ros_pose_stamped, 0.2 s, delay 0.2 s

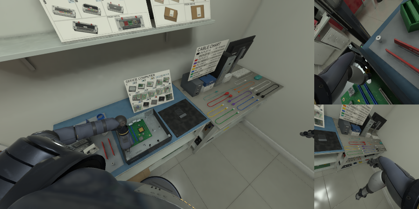R 410 -409 434, 0 0 -100, 100 0 0, 96, tips 15 -12 123, 21 106 124, 4 106 125, -13 107 122, -28 104 102. L 285 320 44, 16 13 -98, 77 61 21, 10, tips 15 -34 124, 23 -59 125, 6 -59 124, -10 -43 56, -22 -42 51. Base. Camera 122 29 788, 60 24 -76, 37 -93 0
right_pose: {position: {x: 0.4098, y: -0.4087, z: 0.4340}, orientation: {x: 0.707, y: 0.707, z: 0.000, w: 0.000}}
right_gripper: {position: 0.0960}
right_thumb: {thumb_x: 0.0150, thumb_y: -0.0120, thumb_z: 0.1231}
right_index: {index_x: 0.0211, index_y: 0.1056, index_z: 0.1242}
right_middle: {middle_x: 0.0040, middle_y: 0.1063, middle_z: 0.1253}
right_ring: {ring_x: -0.0125, ring_y: 0.1067, ring_z: 0.1216}
right_little: {little_x: -0.0282, little_y: 0.1044, little_z: 0.1022}
left_pose: {position: {x: 0.2848, y: 0.3201, z: 0.0442}, orientation: {x: 0.435, y: 0.895, z: 0.093, w: 0.045}}
left_gripper: {position: 0.0099}
left_thumb: {thumb_x: 0.0150, thumb_y: -0.0341, thumb_z: 0.1238}
left_index: {index_x: 0.0233, index_y: -0.0590, index_z: 0.1247}
left_middle: {middle_x: 0.0057, middle_y: -0.0591, middle_z: 0.1239}
left_ring: {ring_x: -0.0105, ring_y: -0.0431, ring_z: 0.0558}
left_little: {little_x: -0.0222, little_y: -0.0419, little_z: 0.0510}
base: {forward: 0.0000, left: 0.0000, turn_left: 0.000}

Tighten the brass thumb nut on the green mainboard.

right_pose: {position: {x: 0.4097, y: -0.4092, z: 0.4338}, orientation: {x: 0.707, y: 0.707, z: 0.000, w: 0.000}}
left_pose: {position: {x: 0.2848, y: 0.3186, z: 0.0441}, orientation: {x: 0.231, y: 0.967, z: 0.102, w: 0.025}}
left_gripper: {position: 0.0165}
left_thumb: {thumb_x: 0.0153, thumb_y: -0.0304, thumb_z: 0.1238}
left_index: {index_x: 0.0239, index_y: -0.0629, index_z: 0.1243}
left_middle: {middle_x: 0.0064, middle_y: -0.0632, middle_z: 0.1240}
left_ring: {ring_x: -0.0107, ring_y: -0.0433, ring_z: 0.0556}
left_little: {little_x: -0.0221, little_y: -0.0408, little_z: 0.0510}
